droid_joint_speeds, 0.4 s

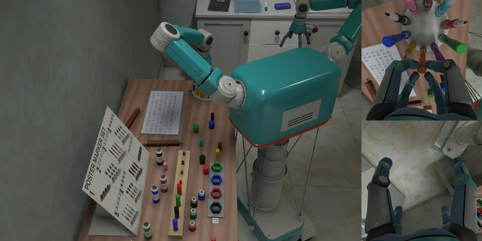R joints 138 91 -121 129 116 -78 -19, 341 -320 225, 0 0 -100, 31 95 0, 126, tips 0 -73 123, 72 0 123, 0 72 123, -72 0 123. L joints 124 61 -114 121 -69 61 -17, 400 189 161, 5 1 -100, 4 -100 0, 20, tips 0 17 122, 16 0 122, 0 -16 121, -16 0 121. Torso joints 349. Base. Camera -950 879 1259, 68 -28 -68, -41 -91 -4

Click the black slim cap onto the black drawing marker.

[0.00, 0.00, 0.00, 0.00, 0.00, 0.00, 0.00, 0.00, 0.000, 0.000, 0.000, 0.000, 0.000, 0.000, 0.000, 0.000, 0.000, 0.000, 0.000, 0.000, 0.25, 0.63, -0.09, 0.28, 0.09, 0.27, -0.28, 0.75, 0.000, 0.004, 0.002, 0.004, 0.000, 0.002, 0.000, -0.003, 0.001, -0.004, 0.000, 0.002, 0.001, 0.000, 0.000, 0.000]
